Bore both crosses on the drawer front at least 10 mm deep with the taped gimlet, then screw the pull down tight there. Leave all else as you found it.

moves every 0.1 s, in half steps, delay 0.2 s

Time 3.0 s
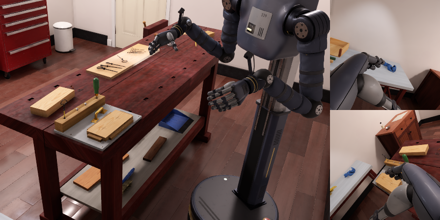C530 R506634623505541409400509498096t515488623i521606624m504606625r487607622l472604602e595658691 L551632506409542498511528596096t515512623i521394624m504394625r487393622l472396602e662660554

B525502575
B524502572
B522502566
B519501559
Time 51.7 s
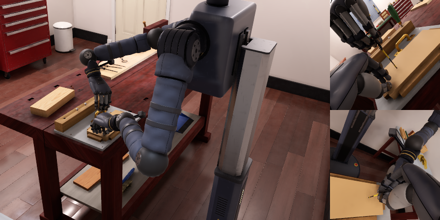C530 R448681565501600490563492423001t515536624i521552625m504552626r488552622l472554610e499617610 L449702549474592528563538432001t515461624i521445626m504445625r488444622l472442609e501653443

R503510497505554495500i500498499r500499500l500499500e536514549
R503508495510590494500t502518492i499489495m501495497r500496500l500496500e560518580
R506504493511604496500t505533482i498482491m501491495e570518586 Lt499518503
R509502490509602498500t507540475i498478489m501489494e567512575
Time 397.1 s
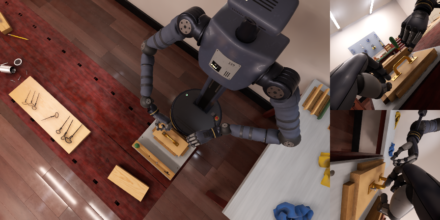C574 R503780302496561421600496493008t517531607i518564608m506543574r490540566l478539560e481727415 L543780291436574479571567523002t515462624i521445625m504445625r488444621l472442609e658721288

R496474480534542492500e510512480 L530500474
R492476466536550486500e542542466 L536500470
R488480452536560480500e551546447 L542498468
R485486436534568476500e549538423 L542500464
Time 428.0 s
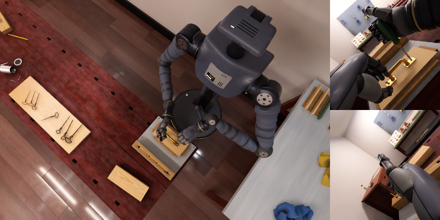C574 R511751285551490415414497449000t567594580i523550570m505549570r488543567l471547562e501765417 L531776295467593482580538547020t514471624i521435625m504435625r488435622l472433609e637747276

R526498532500412498500e454478460
R522498536500412498500e449474439
R514498540500414498500e449470423
R508500542500414500500e457466408
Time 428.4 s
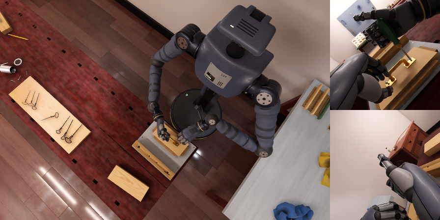C574 R519751292591490461460498408000t567594580i523550570m505549570r488543567l471547562e490760412 L530776295467593481580538547020t514471624i521435625m504435625r488435622l472433609e637747276

R502500542500412500500e467462394
R498500540500412500500e479458382
R490500538502412502500
R486502536502418502500
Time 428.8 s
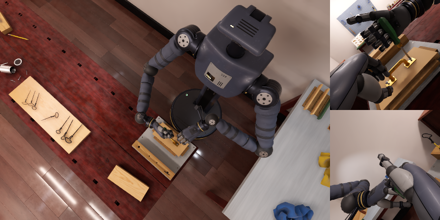C574 R521751303597489523523498403000t567594580i523549570m505549570r488543567l471547562e481753393 L530776295467593481580538547020t514471624i521435625m504435625r488435622l472433609e637747276

R490504522500448502500
R496506510500480502500i500500496
hold
hold
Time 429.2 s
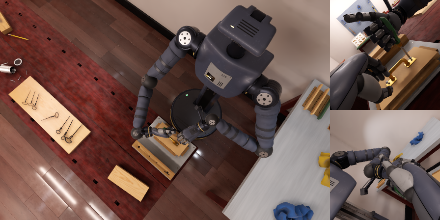C574 R518751311571489569570498428000t567594580i523550570m505549570r488543567l471547562e482745371 L531776295467593481580538547020t514471624i521435625m504435625r488435622l472433609e637747276

hold
hold
R500508498
R502508496502508500500
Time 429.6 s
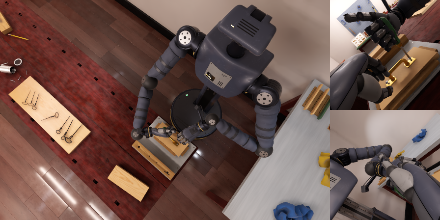C574 R517751312570490571571497430000t567594580i522549570m505549570r488543567l471547562e482745370 L530776295467593481580538547020t514471624i521435625m504435625r488435622l472433609e637747276

R508510486502538500500
R514510472502570500500
R510508466502586498500e497546626
R504508462502588496500
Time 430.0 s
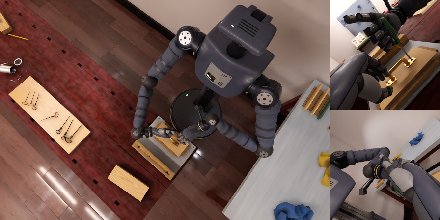C574 R519751310577491563563498423000t567594579i522550570m505549570r488543567l471547562e481747374 L531776295467593481580538547020t514471624i521435625m504435625r488435622l472433609e637747276

R498508460502590496500
R494508460502592496500
R488508464502590496500
R480508466502590494500r500500497e559534581
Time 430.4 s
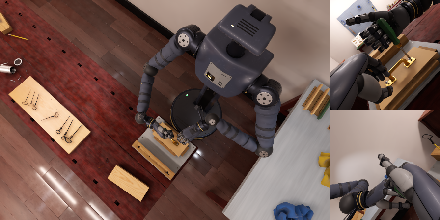C574 R521751300599491507507497400000t567594579i522550570m505549569r488543567l471546562e483755399 L530776295467593481580538547020t514471624i521435625m504435625r488435622l472433609e637747276

R474508470500590494500e567532563
R472508474500590494500e576534543
R468506478498592494500e588538521
R466506486496586494500e606544501
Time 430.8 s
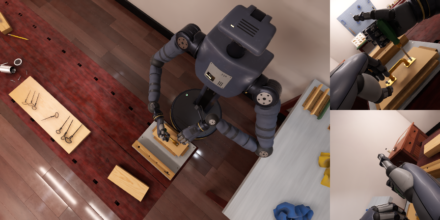C574 R517751289584491446445497416000t567594579i522550570m505549569r488543567l471546562e493761415 L531776295467593481580538547020t514471624i521435625m504435625r488435622l472433609e637747276

R478502492498554494500e590536493
R494498498498516494500
R512496506496472494500
R526496516496436494500
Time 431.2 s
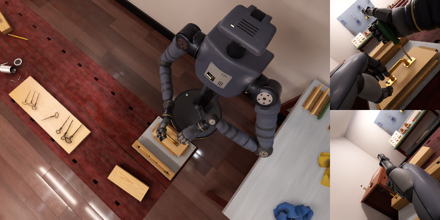C574 R510751284544492411410496456000t568594580i522549570m505549569r488543567l471547562e505767416 L531776295467593481580538547020t514471624i521435625m504435625r488435622l472433609e637747276

R532496522498418496500
R532498526500414496500e448476477
R526498532500412498500e446474459
R520498536500412498500e447472439
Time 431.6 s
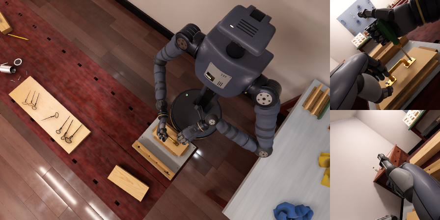C574 R515751288574490434433497426000t568594580i522549570m505549570r488543567l471547562e495762417 L530776295467593481580538547020t514471624i521435625m504435625r488435622l472433609e637747276

R514498538500412498500e453470422
R510500542500412498500e459466406
R504500542500412500500e469462394
R498500540500412502500e481460384
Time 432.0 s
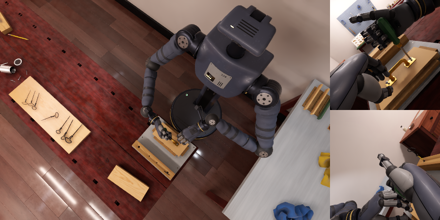C574 R521751297599489492491498400000t568594580i522549570m505549570r488543567l471547562e484756404 L530776295467593481580538547020t514471624i521435625m504435625r488435622l472433609e637747276

R490500538500412500500e495456376
R484500536502418500500e509454380
R488504522500448502500e511468424
R496506510500480502500
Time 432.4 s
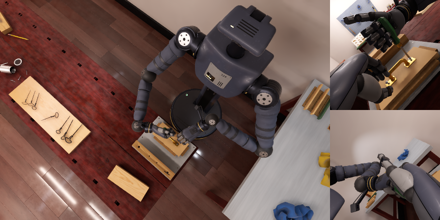C574 R520751308584489553553498415000t568594580i522549570m505549569r488543567l471547562e480748380 L530776295467593481580538547020t514471624i521435625m504435625r488435622l472433609e637747276

Rr500500496
hold
hold
hold
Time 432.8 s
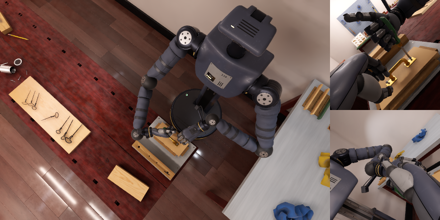C574 R518751312570490571571498430000t568594579i522549570m505549569r488543567l471547562e481744370 L531776295467593481580538547020t514471624i521435625m504435625r488435622l472433609e637747276

R500508498
R502512496502510500500
R508512482502544500500
R514512466502582498500
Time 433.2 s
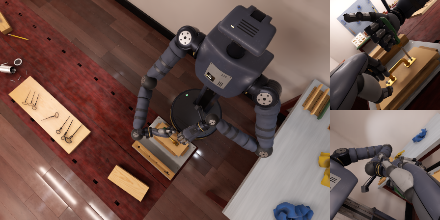C574 R518751311569490571571498430000t568594579i522549570m505549569r488543567l471547562e481744369 L531776295467593481580538547020t514471624i521435625m504435625r488435622l472433609e637747276

R508512458502604498500m500500496
R500512456504608496500e522550648
R492510456504606494500
R484510456502604494500
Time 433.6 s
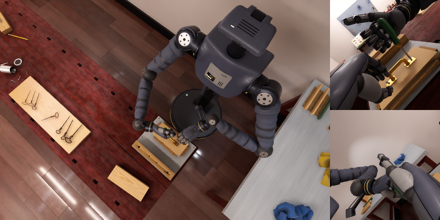C574 R522751303595492530530497405000t568594579i522549570m505549569r488543567l471547562e480752390 L531776295467593481580538547020t514471624i521435625m504435625r488435622l472433609e637747276

R476510460502606494500
R470510466502608494500
R462510472500608494500
R460508480498604492500e638556509
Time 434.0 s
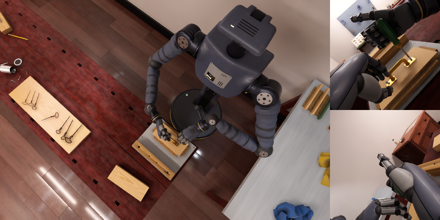C574 R519751291590491457457496410000t568594579i522549570m505548569r488543567l471547561e490760412 L531776295467593481580538547020t514471624i521435625m504435625r488435622l472433609e637747276

R472510490498570492500e628548497
R488510498498532492500e582526499
Re550514501
Re542512502
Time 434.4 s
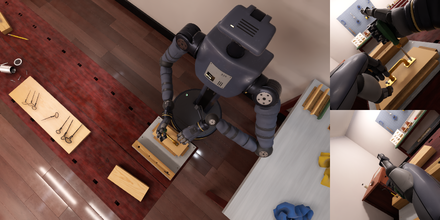C574 R510751284545491411411495455000t568594579i522549570m505548569r488543567l471547561e507768416 L531776295467593481580538547020t514471624i521435625m504435625r488435622l472433609e637747276

Re542512504
Rl500500498e544512504
Re544512504
R498498502e534510504
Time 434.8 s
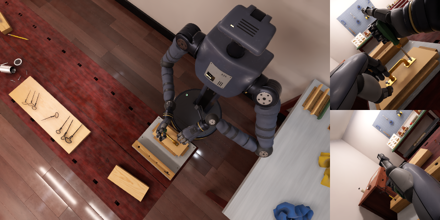C574 R510752284542492410409496458000t568594579i522549570m505548569r488543567l471547561e508768416 L530776295467593481580538547020t514471624i521435625m504435625r488435622l472433609e637747276

R500490504496498492500e514504504
R516488510496464492500
R534490518496424494500
R534496528498404496500
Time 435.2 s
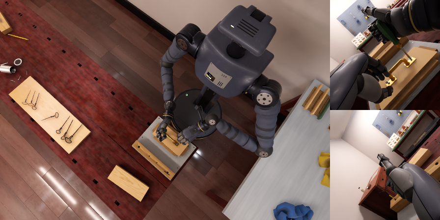C574 R510751284543492410410496457000t568594579i522549570m505548569r488543567l471547561e507768416 L530776295467593481580538547020t514471624i521435625m504435625r488435622l472433609e637747276

R530498536500400498500e422458469
R522498540500400500500e429458443
R516498542500400500500e439460417
R508498544500400500500e451460395
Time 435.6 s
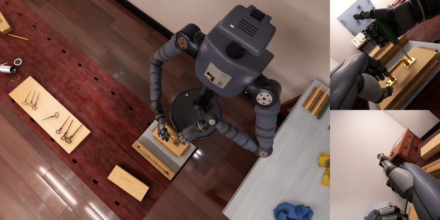C574 R519750291588489454453498412000t568594579i522549570m505548569r488543567l471547561e489759414 L530776295467593481580538547020t514471624i521435625m504435625r488435622l472433609e637747276

R502498546500400502500i500500497m500500497r500500497l500500499e465458378
R494498546500398502500t496502499i500500497m500500497r500500497l500500499e483454362
R486500544500396500500i500500497m500501497l500500499e504448350
R484502532500422500500t496502499i500500497m500501497r500500497l500500499
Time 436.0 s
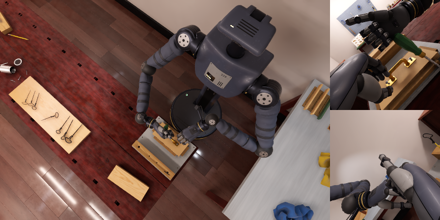C574 R521750303596489524524498403000t565596580i523549566m505549565r488543563l471547559e478751393 L530776295467593481580538547020t514471624i521435625m504435625r488435622l472433609e637747276

R492506514500462502500t495502499i500500497m500501497r500501497l500500499
R500508506t495502499m500501497l500500499
Rt495502499i501501497m500501497r500501497l500500499
Ri501501497m500501497l500500499
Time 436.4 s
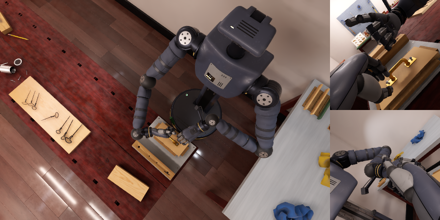C574 R518751311571488570570499429000t560598579i523549562m505549562r488543559l471547558e480743370 L531776295467593482580538547020t514471624i521435625m504435625r488435622l472433609e637747276

Rm500501497r499501498l500500499
Rt499500500i500501497m500501497r499501498l500500499
R500500500t499500500i500501497m500501497r500501498l500500499
Ri500501497m500501497r500501498l500500499
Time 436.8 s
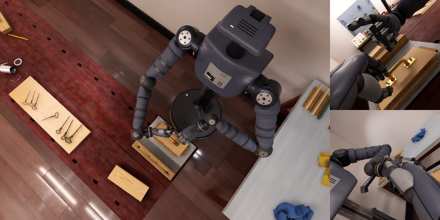C574 R518751311570489571571499430000t555600578i523549560m505548560r488544556l471547557e480743370 L530776295467593481580538547020t514471624i521435625m504435625r488435622l472433609e637747276

Ri500501497m500501497r500501498l500500499
Ri500501497m500501497r500501497
Ri500501497m500501497l500500499
Rm500501497
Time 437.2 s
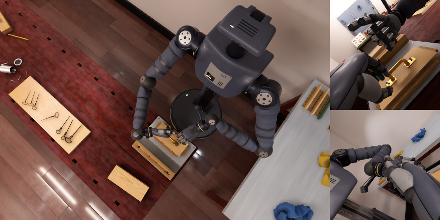C574 R518751311570489571571499430000t554600578i523547558m505547558r488544555l471547556e480743370 L530776295467593481580538547020t514471624i521435625m504435625r488435622l472433609e637747276

Rm500501497r500501497
Rm500501497l500500499
Rm500501497
Rm500501497r500501497
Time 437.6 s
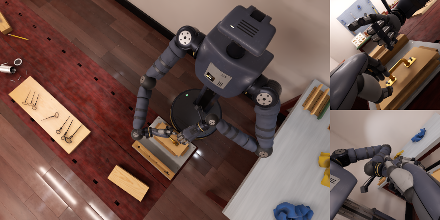C574 R518751311570489571571499429000t554600578i523547556m505546556r488544553l471547555e480743370 L530776295467593481580538547020t514471624i521435625m504435625r488435622l472433609e637747276

Rl500500499
hold
Rr499501498
Rr499501498l500500499
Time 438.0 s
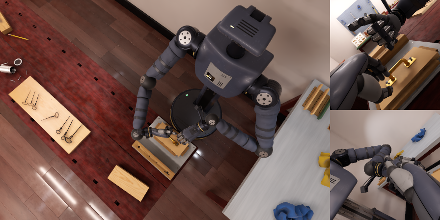C574 R518751311570489571571499429000t554600578i523547556m505545553r488543550l471546554e480743370 L530776295467593481580538547020t514471624i521435625m504435625r488435622l472433609e637747276

Rr500501498
Rr500501498
Rr500502498l500500499
Rr500502498
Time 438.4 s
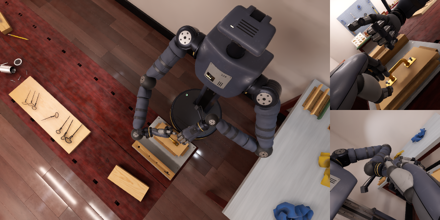C574 R518751311570489571571499429000t554600578i523547556m505545553r487542549l471546554e480743370 L530776295467593481580538547020t514471624i521435625m504435625r488435622l472433609e637747276

Rr500502498
R498500508498502504500l500500499
R490502532492508518500
R479502562486516536500
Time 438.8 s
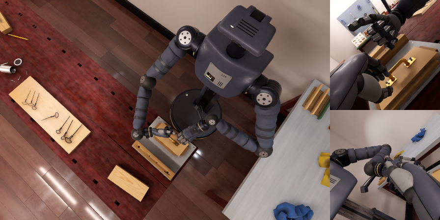C574 R518751311570489571571499429000t554600578i523547556m505545553r488542547l471545553e480743370 L530776295467593481580538547020t514471624i521435625m504435625r488435622l472433609e637747276

R469502590481524552500l500500499
R465506606479530560500
R465516610477532566500
R467526608475530568500l499500499
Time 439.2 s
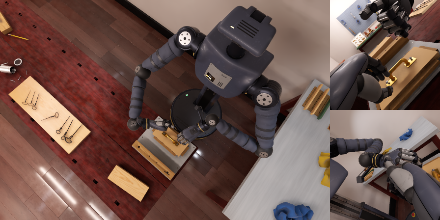C574 R514753323577513563562508422000t554600578i523547556m505545553r488542547l471545552e469741389 L530776295467593482580538547020t514471624i521435625m504435625r488435622l472433609e637747276

R467542602475528566500e484408670
R467558596477530564500
R469568594477530564500l500500499
R471570588477528562500
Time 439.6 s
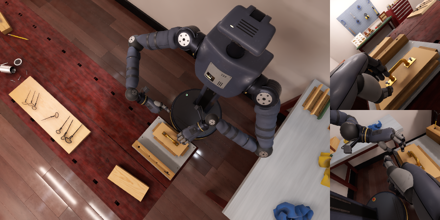C574 R506761345570560538535517408000t554600578i523547556m505545553r488542547l470545552e462725427 L530776295467593481580538547020t514471624i521435625m504435625r488435622l472433609e637747276

R477558566481522550500
R482546542488516536500l500501499
R482544530490514530500
R484546530490512530500
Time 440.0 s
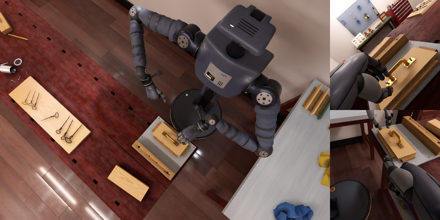C574 R499776362543589515509512401000t554600578i523547556m505545553r488542547l470544551e466702451 L530776295467593481580538547020t514471624i521435625m504435625r488435622l472433609e637747276

R488542528492510526500
R490536522492510522500
R488536518492508520500
R488536516494508520500l500500499
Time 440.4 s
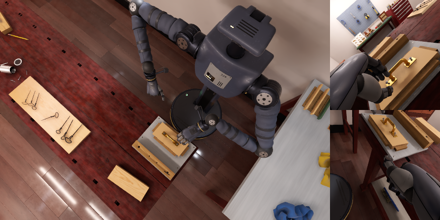C574 R495786368524597505498506400000t554600578i523547556m505545553r488542547l470544551e467695455 L530776295467593481580538547020t514471624i521435625m504435625r488435622l472433609e637747276

R488538516494510520500
R488540518492510522500
R490540518492510522500l500501499
R494524510494506516500
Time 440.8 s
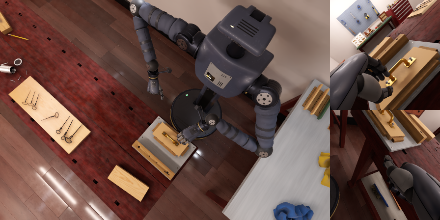C574 R492794372510599499491500400000t554600578i523547556m505545553r488542547l471544550e468696455 L530776295467593481580538547020t514471624i521435625m504435625r488435622l472433609e637747276

hold
hold
hold
hold
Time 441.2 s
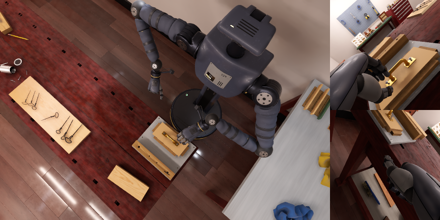C574 R491800374499600495486495401000t554600578i523547556m505545553r488542547l471544550e469700456 L530776295467593481580538547020t514471624i521435625m504435625r488435622l472433609e637747276

hold
L528496486500500496500
L560492471502500494500
R500500500 L586490459504500492500
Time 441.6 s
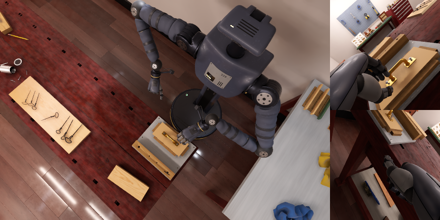C574 R490800374499600495487495401000t554600578i523547556m505545553r488542547l471544550e469700456 L531776295468593482580537547020t515471624i521435625m504435625r488435622l472433609e637747276

L603490451506500492500e606404479
L611490449506500490500e612382485
L613490449506498490500e608370499
L612500459508498486500
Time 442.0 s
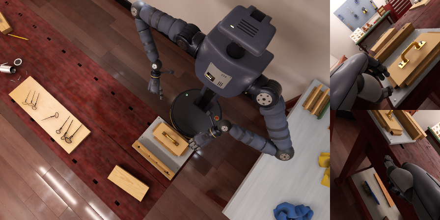C574 R490800374499600495487495401000t554600578i523547556m505545553r488542547l471544550e469700456 L551774286473595484582531548021t515471624i521435625m504435625r488435622l472433609e655733272

L614514471512496480500
L616528483514494476500
L616536491516494474500
L618540495518494474500
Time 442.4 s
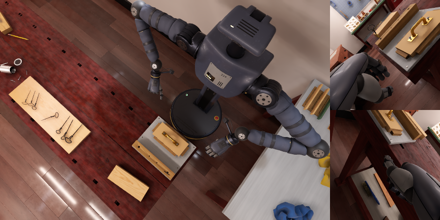C574 R490800374499600495487495401000t554600578i523547556m505545553r488542547l471544550e469700456 L576775278485598491584518551021t515471624i521435625m504435625r488435622l472433609e675706274

L616540495518492474500
L616540497518492472500
L616542499518492472500
L612544511518492472500
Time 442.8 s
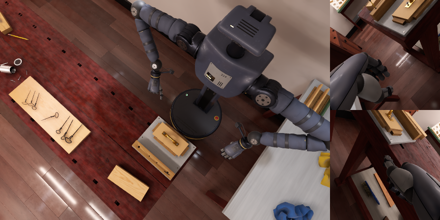C574 R490800374499600495487495401000t554600578i523547556m505545553r488542547l471544550e469700456 L601784278504600504582495556021t515471624i521435625m504435625r488435622l472433609e682686280

L608544525520492472500
L604546539522492472500
L602546545522492472500
L596544545520492472500
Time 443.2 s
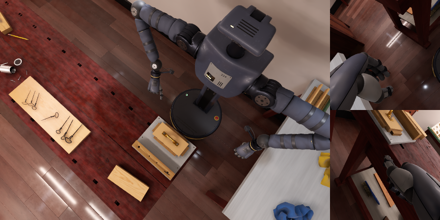C574 R490800374499600495487495401000t554600578i523547556m505545553r488542547l471544550e469700456 L626793282524595519575470559021t515471624i521435625m504435625r488435622l472433609e683677282

L586542543518492476500
L568534535516494480500
L552524527512496484500
L528512514
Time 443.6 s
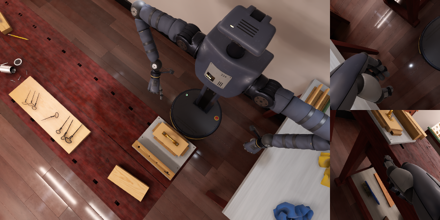C574 R490800374499600495487495401000t554600578i523547556m505545553r488542547l471544550e469700456 L647802292539586535564448557021t515471624i521435625m504435625r488435622l472433609e682678281

hold
hold
hold
hold
hold
